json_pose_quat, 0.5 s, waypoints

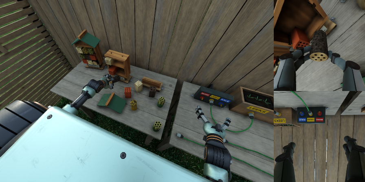R 479 -265 240, 96 -8 -28, 6 100 -7, 126, tips 0 -75 146, 12 74 147, -12 74 147. L 548 452 105, 75 11 -66, -47 -61 -63, 41, tips 0 29 145, 12 -30 147, -12 -29 146. Base. Camera 118 29 784, 52 22 -83, 40 -92 0
{"right": {"position": [0.479, -0.265, 0.240], "rotation": [0.600, 0.004, 0.799, -0.046], "gripper": 0.126, "thumb": [0.000, -0.075, 0.146], "index": [0.012, 0.074, 0.147], "middle": [-0.012, 0.074, 0.147]}, "left": {"position": [0.548, 0.452, 0.105], "rotation": [0.223, -0.828, 0.379, -0.348], "gripper": 0.041, "thumb": [0.000, 0.029, 0.145], "index": [0.012, -0.030, 0.147], "middle": [-0.012, -0.029, 0.146]}, "base": [0.000, 0.000, 0.000]}

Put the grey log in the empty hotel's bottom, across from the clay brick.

{"right": {"position": [0.478, -0.265, 0.240]}, "left": {"position": [0.547, 0.411, 0.105], "rotation": [0.049, -0.869, 0.070, -0.487], "gripper": 0.026, "thumb": [0.000, 0.006, 0.137], "index": [0.012, -0.010, 0.141], "middle": [-0.012, -0.010, 0.141]}}
